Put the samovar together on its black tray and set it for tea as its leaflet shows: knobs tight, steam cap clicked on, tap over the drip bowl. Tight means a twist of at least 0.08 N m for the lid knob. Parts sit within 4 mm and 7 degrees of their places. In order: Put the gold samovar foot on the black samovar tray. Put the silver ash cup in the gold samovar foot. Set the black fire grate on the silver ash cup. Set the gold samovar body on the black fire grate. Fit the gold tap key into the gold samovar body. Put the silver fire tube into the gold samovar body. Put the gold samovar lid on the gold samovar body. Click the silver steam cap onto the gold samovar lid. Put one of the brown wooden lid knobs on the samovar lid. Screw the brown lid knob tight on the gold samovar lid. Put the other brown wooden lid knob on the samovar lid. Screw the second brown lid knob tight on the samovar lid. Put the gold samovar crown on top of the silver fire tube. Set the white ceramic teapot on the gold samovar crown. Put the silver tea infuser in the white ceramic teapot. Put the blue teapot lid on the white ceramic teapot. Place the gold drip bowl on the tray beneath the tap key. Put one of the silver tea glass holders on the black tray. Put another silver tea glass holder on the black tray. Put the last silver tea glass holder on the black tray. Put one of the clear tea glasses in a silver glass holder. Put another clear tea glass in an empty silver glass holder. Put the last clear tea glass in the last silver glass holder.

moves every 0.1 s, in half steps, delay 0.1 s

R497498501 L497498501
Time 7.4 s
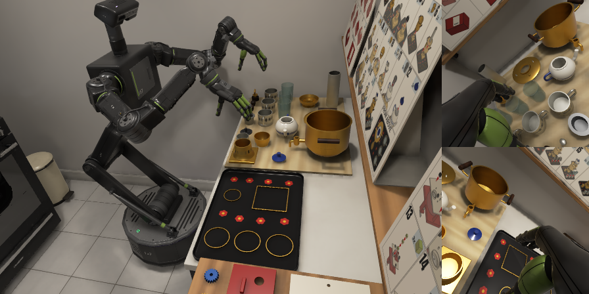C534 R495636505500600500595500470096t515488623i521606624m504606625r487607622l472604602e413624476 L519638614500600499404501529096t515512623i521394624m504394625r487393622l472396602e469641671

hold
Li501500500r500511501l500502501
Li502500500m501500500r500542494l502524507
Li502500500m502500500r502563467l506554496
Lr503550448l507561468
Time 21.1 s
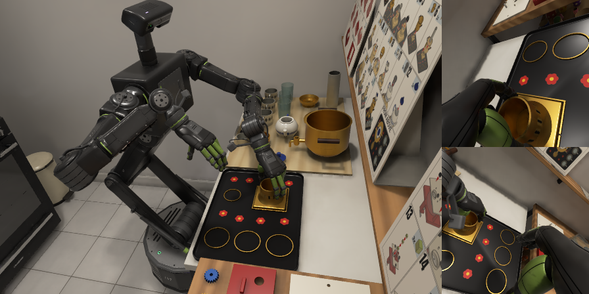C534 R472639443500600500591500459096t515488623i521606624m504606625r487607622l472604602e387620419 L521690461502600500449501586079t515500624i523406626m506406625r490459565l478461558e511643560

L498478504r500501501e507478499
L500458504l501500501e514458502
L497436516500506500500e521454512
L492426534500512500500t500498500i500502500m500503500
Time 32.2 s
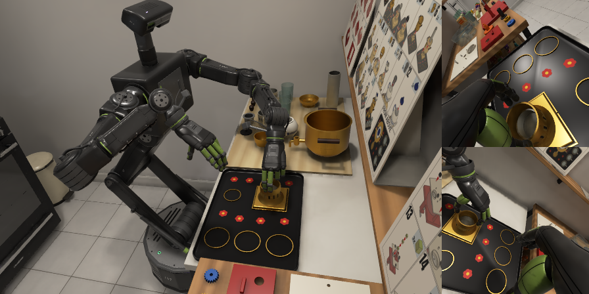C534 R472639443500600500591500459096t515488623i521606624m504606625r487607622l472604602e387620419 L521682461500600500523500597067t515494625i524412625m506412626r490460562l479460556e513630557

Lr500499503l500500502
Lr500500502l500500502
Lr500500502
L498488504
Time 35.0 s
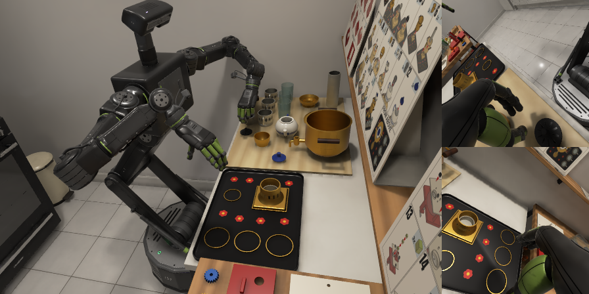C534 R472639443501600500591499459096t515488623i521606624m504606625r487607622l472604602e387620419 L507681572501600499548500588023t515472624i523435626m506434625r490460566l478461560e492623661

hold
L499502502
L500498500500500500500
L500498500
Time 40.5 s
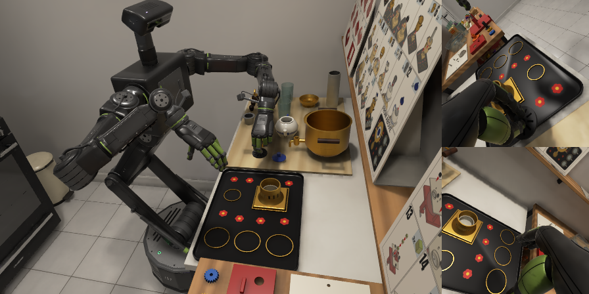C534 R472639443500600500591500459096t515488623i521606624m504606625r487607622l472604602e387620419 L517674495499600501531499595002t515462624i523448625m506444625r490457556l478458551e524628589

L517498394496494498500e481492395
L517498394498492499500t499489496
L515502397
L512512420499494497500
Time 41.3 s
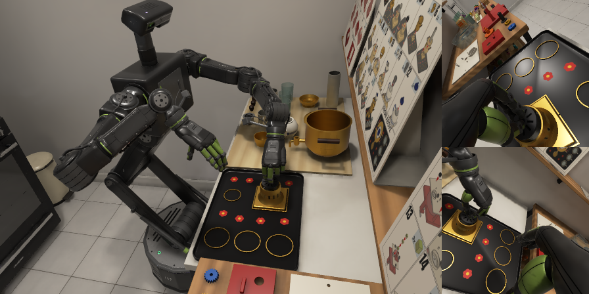C534 R472639443500600500591500459096t515488623i521606624m504606625r487607622l472604602e387620419 L521678461499600500525500597002t515463624i523448625m506444625r490457556l478458551e513628557

L500498504
hold
hold
L498498504
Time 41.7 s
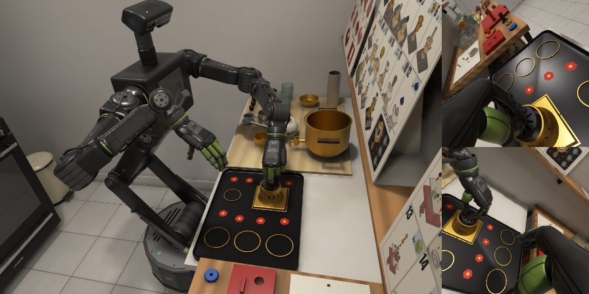C534 R472639443500600500591500459096t515488623i521606624m504606625r487607622l472604602e387620419 L521678461500600500525500597002t515463624i523448625m506444625r490457556l478458551e513629557

hold
L499496506
hold
hold
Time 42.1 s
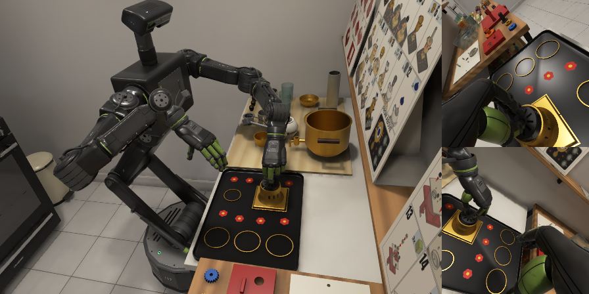C534 R472639443500600500591500459096t515488623i521606624m504606625r487607622l472604602e387620419 L521678461500600500525500597002t515463624i523448625m506444625r490457556l478458551e513629557

hold
L499500502
L497504501
L497508503498498499500
L497510503
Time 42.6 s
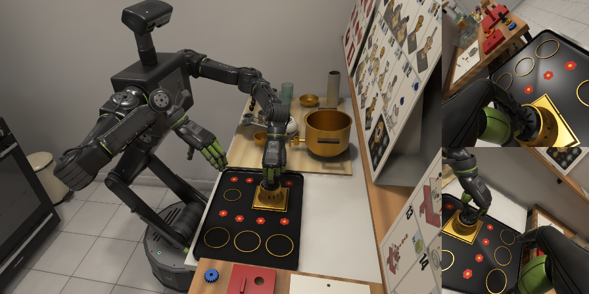C534 R472639443500600500591500459096t515488623i521606624m504606625r487607622l472604602e387620419 L521679461500600500525500597002t515463624i523448625m506444625r490457556l478458551e513629557

L498510504497498501500
L498508504
L498508504
L498508504
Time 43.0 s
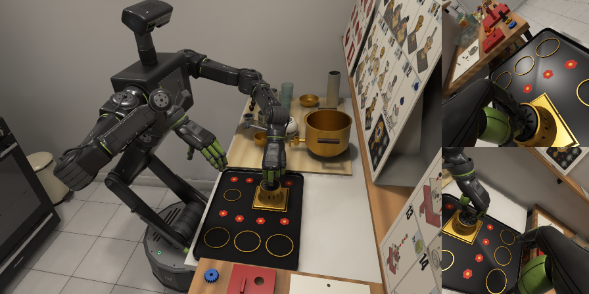C534 R472639443500600500591500459096t515488623i521606624m504606625r487607622l472604602e387620419 L521681461500600498523502597002t515463624i523448625m506444625r490457556l478458551e513631558

L499508502
L499508502
L499508502
L498510504
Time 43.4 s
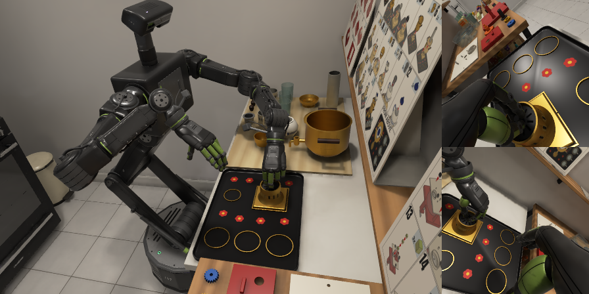C534 R472639443500600500591500459096t515488623i521606624m504606625r487607622l472604602e387620419 L521684461500600498523502597002t515463624i523448625m506444625r490457556l478458551e513632558

L498510504t499489496i499504498m500509495
L498508504
L499508502
L499508502
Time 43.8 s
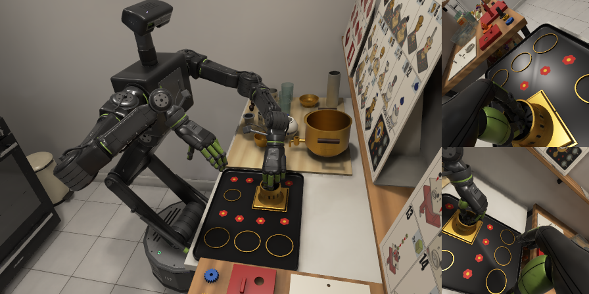C534 R472639443500600500591500459096t515488623i521606624m504606625r487607622l472604602e387620419 L521687461500600498523502597002t515463624i523448625m507444625r490457556l478458551e512634558

L499496502
hold
hold
hold
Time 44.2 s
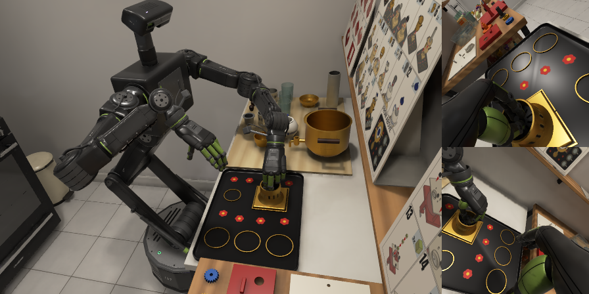C534 R472639443500600500591500459096t515488623i521606624m504606625r487607622l472604602e387620419 L521686461500600498523502597002t515463624i523449624m507444625r490457556l478458551e512634558

hold
Lt499488496i499503499m499508496
Lt499489497m499507497
Lt500495499i500501500m500503499
L499498502t500501500i500500499m501500500
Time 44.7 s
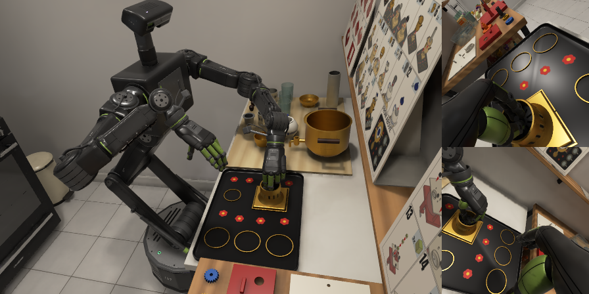C534 R472639443500600500591500459096t515488623i521606624m504606625r487607622l472604602e387620419 L521686461500600498523502597002t514463624i523448625m506444625r490457556l478458551e512634558

Lt500503500i500498500m500497500
Lt500504500i500496500m500495500
Lt500503499i500496500m500495500
hold
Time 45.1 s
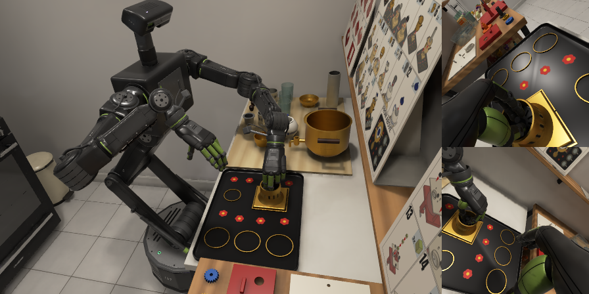C534 R472639443500600500591500459096t515488623i521606624m504606625r487607622l472604602e387620419 L521686461500600498523502597009t515468624i524445625m507444624r490457556l478458551e512634558

Lt500499500m501494501
Lt500499500m501493501
Lm501492502
Lm500491503
hold
Lm500491503
hold
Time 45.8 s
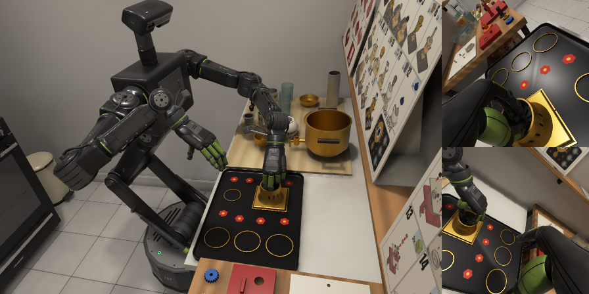C534 R472639443500600500591500459096t515488623i521606624m504606625r487607622l472604602e387620419 L521686462500600498523502597010t515467624i524443624m507441624r490457556l478458551e512634558

Lm501491503
Ri501500500r500489501l500498501 Lm501491503
Ri502500500m501500500r500458494l502476507
Ri502500500m502500500r502437467l506446496
Rm502500500r503450448l507439468 Lm501491502
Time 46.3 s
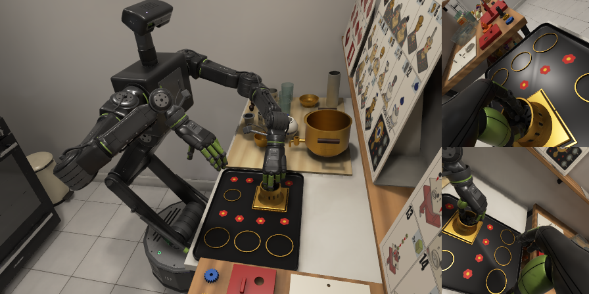C534 R472639443500600500591500459096t515488623i522605624m505606625r487576620l473589608e387620419 L521686462500600498523502597011t515467624i524443624m507440625r490457556l478458551e512634558

Rl505462455
Rl501489465
Rl500500486
Rt500501500i501499500m500499500r500501495l500501494
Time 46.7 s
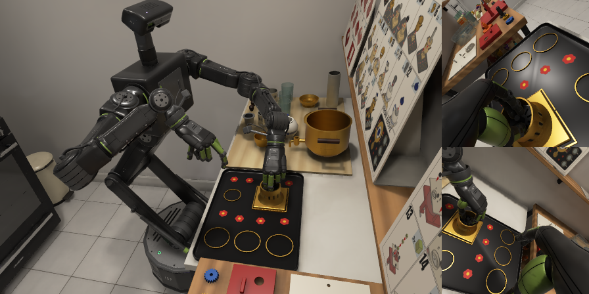C534 R472639443500600500591500459096t515488623i523606624m506606625r490540571l478538564e387620419 L522686462500600498523502597011t515467623i524443625m507439625r490457556l478458551e512634558

Rt500512501i500485501m500488500 L496486500m500491503
Ri500485501 L496466500t500501500i500498500m500489502
Rt500514501i500487500m500488500r500500499 L498438499500492500500t500505501i500492501m499486502r500502503l500501501
Rt500512500i500489500m500488500 L501418503501478503500i500492501m499498499r500502507l501502505
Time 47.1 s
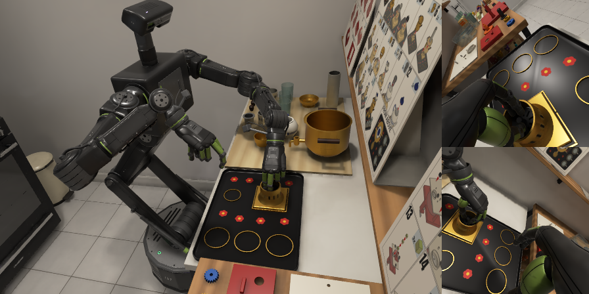C534 R472639443500600500591500459080t515499624i523591625m506595625r490541566l478539560e387620419 L521682461500600498523502597017t515468624i524442624m507430627r490457556l478458551e513631559

Rt500513500i500488500m500488500 L500402504502468505500i500494501m499504499r500501505l500502504
Rt500513500i500488500m500488500 L499400506501466507500m500507498r500500502l500501503e512438508
R510498513500498500500t500512500i500488500m500488500 L503398508501464507500m500504499r500500502l501501503e510432511
R527502527500496500500t500510500i500488500m500488500 L505402513501464507500i500499500l501501503e507436510
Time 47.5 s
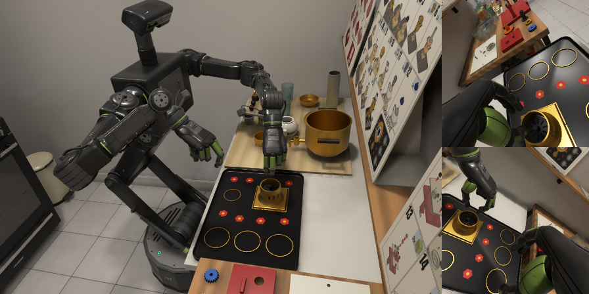C534 R472639443500600500591500459053t515512624i523579625m506582625r490540566l478539560e387620419 L521664461497600498503502600024t515472624i524435626m506432626r490459562l478461555e516621561

R548506545500494500500t500509500i500495500m500488500 L515412531499464506500e512442527
R565510560500492500500t500508500i500495500m500495500 L528432554499464506500r500500502l500500502
R577512569500490500500t500503500m500496500 L541462575499464508500r500500502
R577510569498490499500t500499500i500499500m500499500 L545488586497464507500
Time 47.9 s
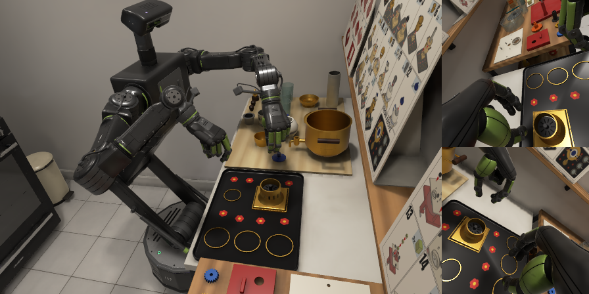C534 R484641453500600500593500464028t515525625i523568626m506569625r490540566l478539560e410626419 L525645469492600496473501596024t515472624i524434626m506433625r490459564l479462559e521608573

R574510570498490499500t500506498i500496499m500494498r500500499l500500499 L546506588497464507500r500501501
R574510570500488500500t500501500i500499500m500499500r500499500 L544512588499464506500e515502579
R573510567501490498500t500507499i500496499m500497499r500500499 L546516584499466506500e510502577
R573510567501490498500t501511498i499495499m500496499r500500497l501501497 L554516581498466505500e506504570
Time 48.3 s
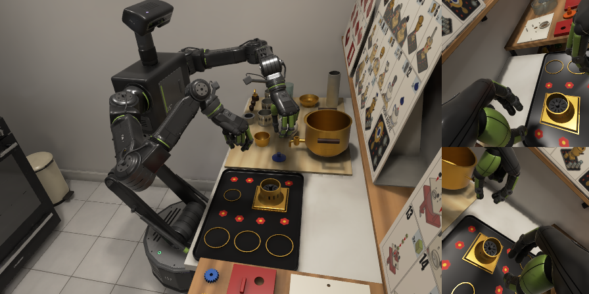C534 R499644466499600500596500471022t515528624i523565625m506565624r490540566l478539559e427629423 L535646485488599492451501587024t515472624i524434626m506433625r490460566l479461559e524609587

R575510568501490498500t500499500i500502500m500501500r500501500l501500501 L563516574496464505500
R575510568498490499500r500500501 L570514568496464505500
R575510568498488499500l500500502 L577514558496464505500
R574512570501488498500t500497501 L583514550496464505500
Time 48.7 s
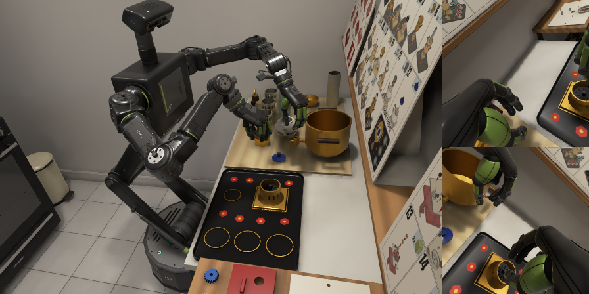C534 R517647482499600499598501479022t515529624i523566625m506566625r490540566l479539560e449630435 L550650502487598485428501569024t515472624i524434626m506433625r490460566l479461559e525612603

R575510568501490498500 L585512540496464505500
R576510566501490498500 L589510535496464505500
R576510566501490498500 L588510533495464502500e501506494
R573510567501490498500 L588512533495464502500e500500489
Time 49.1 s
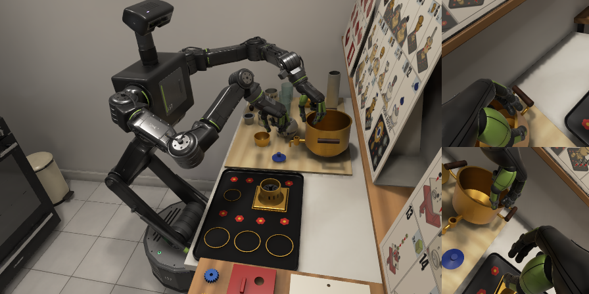C534 R534650496499600500599501487024t515527624i523566625m506566625r490540566l479539560e463629448 L570653511488597478412500547024t515472624i524434626m506433625r490460566l479461559e525614604

R573510567501490498500 L588510533493464501500
R574510566501490498500 L587508532493464501500
R575510564502490496500e544494583 L587510532494464499500
R573512563502490496500e539490585 L587510532496464500500
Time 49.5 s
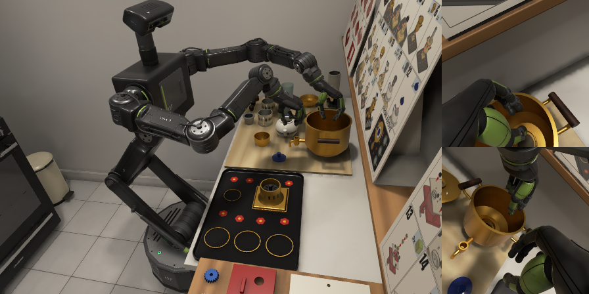C534 R551652511499600500600501495024t515527624i523567625m506566625r490540566l479539560e473627465 L590656518493595470402500522024t515472624i524434626m506433625r490460566l479461559e525615600

R564510557501490498500e531474577 L577508530496468500500
R550506544501492498500e524464563 L562506523496474498500
R530500526e513478541 L540504513497482497500
R509498509502498496500e504494515
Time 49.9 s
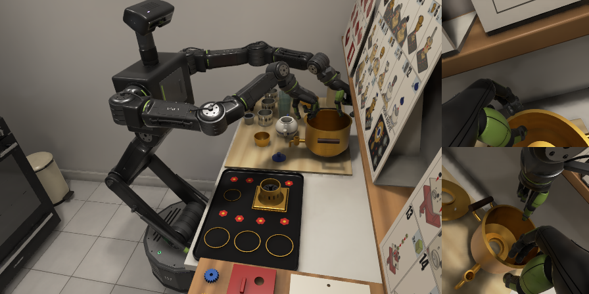C534 R564655522499600499600501501024t515527624i523567625m506566625r490540566l479539560e478621478 L606658524499594466400500501024t514472624i524434626m506433625r490460566l479461559e525616593

L498496499
L496496498500500500500
L496498500
hold
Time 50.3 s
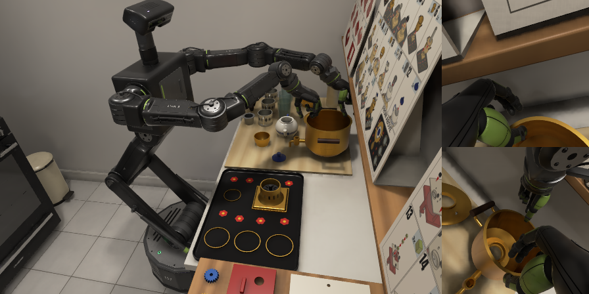C534 R565655523500600500600500502024t515527624i523567625m506566625r490540566l479539560e478621478 L607658524501594466400500499024t515472624i524434626m506433625r490460566l479461559e525616592

hold
hold
R496496498 L496496498
R495494498 L495494496
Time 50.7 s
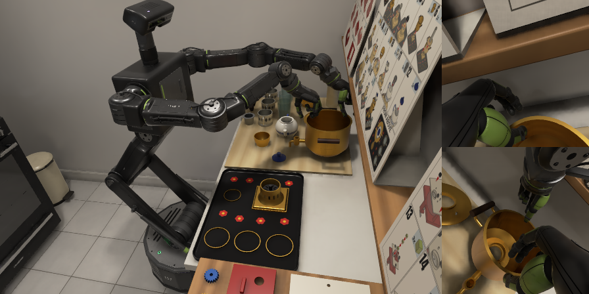C534 R565655523500600500600500502024t515527624i523567625m506566625r490540566l479539560e478621478 L607659524500594466400500499024t515472624i524434626m506433625r490460566l479461559e525616593

L494494495
hold
hold
hold
R496512498e499498497 L498508504498498499500
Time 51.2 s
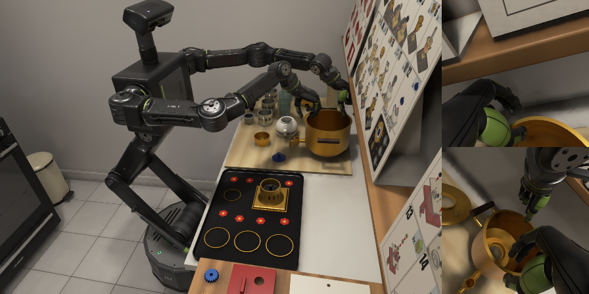C534 R564654523500600500600500502024t515527624i523567625m506566625r490540566l479539560e478621478 L606658523500594466400500499024t515472624i524434626m506433625r490460566l479461559e525616592

R497528497e500498496 L501518507
R497540497e500500496 L499526506
R498542499e502502501 L497526501
R496534500e500506500 L496524500
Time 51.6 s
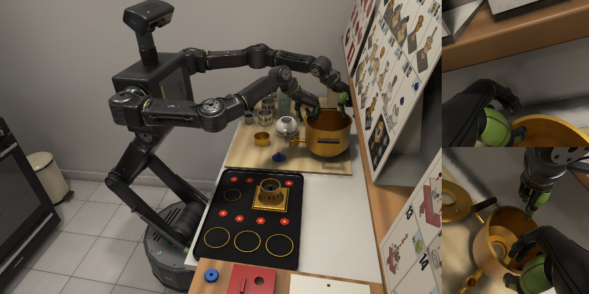C534 R565661522500600500600500502024t515527624i523567625m506566625r490540566l479539560e478621476 L607663524501594465400500498024t515472624i524434626m506433625r490460566l479461559e525618593

R496524498e500502500 L496518500
R496510498
L496500500
R496498498
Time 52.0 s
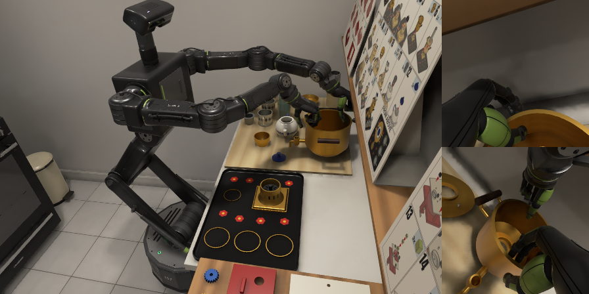C534 R565666522500600500600500502024t515527624i523567625m506566625r490540566l479539560e477621476 L607666524501594465400500498024t515472624i524434626m506433625r490460566l479461559e525620593

Rt500506500i500496500m500496500 Lt500495500i500506500m500505500
hold
Ri500496500m500496500 Lt500495500i500506500m500505500
Rt500505500i500496500m500496500 Lt500495500i500506500m500505500
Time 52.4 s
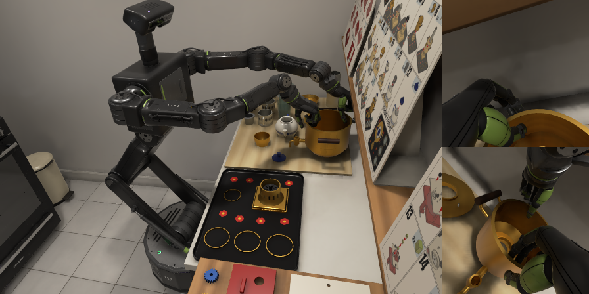C534 R565666522500600500600500502015t515533624i524563625m506562625r490540566l479539560e477621476 L607666524501594465400500498014t515467624i524439626m506438625r490460566l479461559e525620593

Rt500504500i500496500m500496500 Lt500495500i500506500m500505500
Rt500505500i500496500m500496500 Lt500495500i500507500m500505500
Rt500505500i500496500m500496500 Lt500495500i500507500m500505500
Rt500505500i500496500m500496500 Lt500495500m500505500
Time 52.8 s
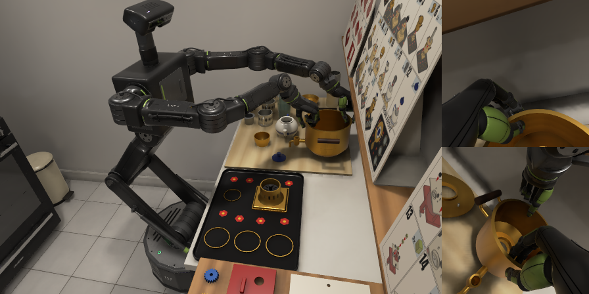C534 R565666522500600500600500502005t515538625i524558625m506557625r490540566l479539560e477621476 L607666524501594465400500498002t515462625i524447626m506444625r490460566l479461559e525620593

Rt500505500i500495500m500496500 Lt500500499m500505500
Rt500504498i500498499m500499499 Lt502484493i497509496m499506496r500499499l500499499
Rt502519491i498491496m500492495r500500498l500500498 Lt504468484i495517492m499512492r500500497l500499498
Rt504534481i496484492m499485491r500500497 Lt507458475i493522488m498517488l501500497
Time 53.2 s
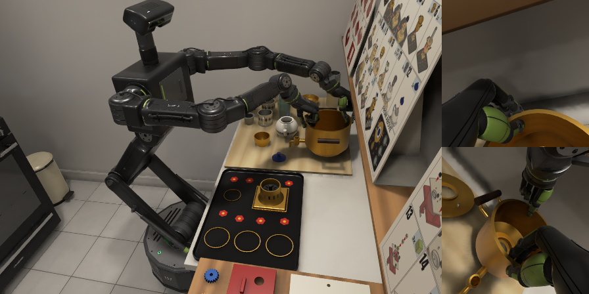C534 R565666522500600500600500502000t515542624i524556625m506556625r490540565l479539559e477621476 L607667524501594465400500498000t514460624i523449626m506448624r490460565l479461558e525620593

Rt506540475i496480490m498481489l501500497 Lr500500497l501499497
Rt506538476r500500497 Lt507460476i496523488r500500497
Ri498480490r500500497l501501497 Li494522489r500500497l500500498
Rt506537477r500500497 Lr500500497l500500498
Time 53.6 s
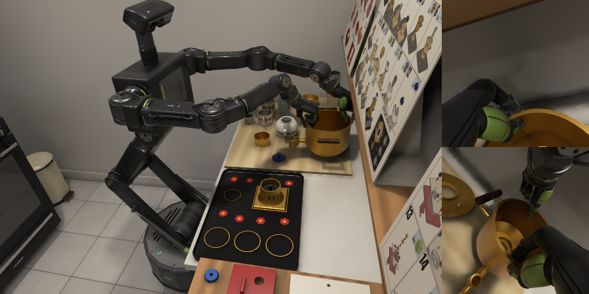C534 R565666522500600500600500502000t515543623i520555624m507555624r490540562l479539556e477621476 L607667524501594465400500498000t515459624i523449626m507448624r490460561l479460555e525620593

Rr500500497l500500498
Rr500500497l500500498 Li494522488r500499497l500499498
hold
R496488498r499501498l500501498 L498490499
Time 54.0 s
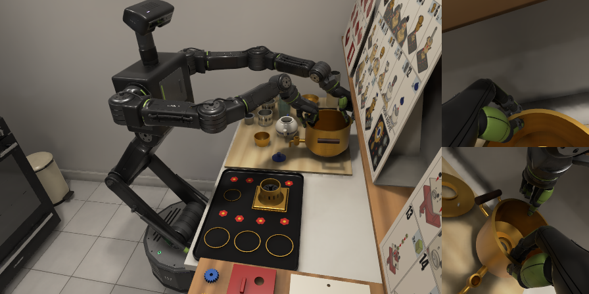C534 R565666522500600500600500502000t516543623i522555625m508555624r491540559l479540553e477621476 L607667524501594465400500498000t515459624i523449626m507449624r491459558l479460553e525620593

R496476498e503478503 L496476498m498516490r499499499l500499499
R487462494500498500500e500466491 L488462497499496497500
R472450485498494499500t505537477r500501499l500501499 L471448496499492497500
R451446476500490500500 L451446491501490498500r500499499
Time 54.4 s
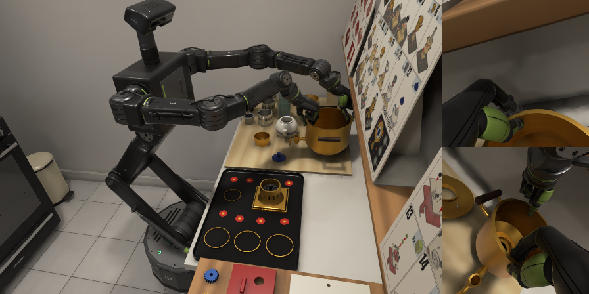C534 R564662521500600500600500503000t516544623i522555625m508555624r490541557l479541552e477617475 L606663524502594465400500496000t514459624i523449626m505449624r490458557l478458552e525618594

R438436466500488500500 L436436487500488500500
R434438462502486501500r500502499 L430436484500486500500
R433440459502486501500 L429440484502486501500
R434448462502486501500 L431446483502486501500
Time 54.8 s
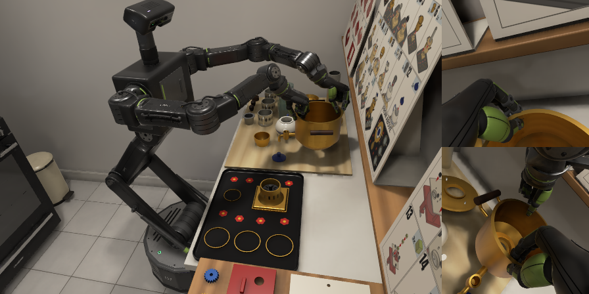C534 R552651515500600500599500512000t516543623i522555625m508555624r490543556l478542551e472612461 L594652521505594466401501486000t514459624i523449626m505449624r490458556l478458551e525612600

R437446463500486500500 L432446485500486500500
R446454469499488502500 L442452487500490500500
R456462476499492502500 L454460490500494500500
R471474487t504537477i498481491m497481488 L468470492500496500500
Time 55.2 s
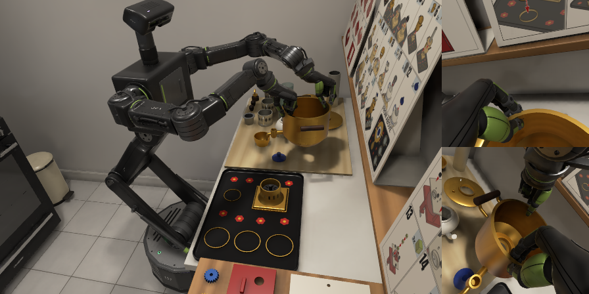C534 R539642507500600500598500522000t516544623i522555625m508555624r490543556l478542551e462608447 L580643518508594466403501477000t514459624i523449626m505449624r490458556l478458551e524606601

R485484493
hold
Ri501479489 Lm499515491r500499500
hold
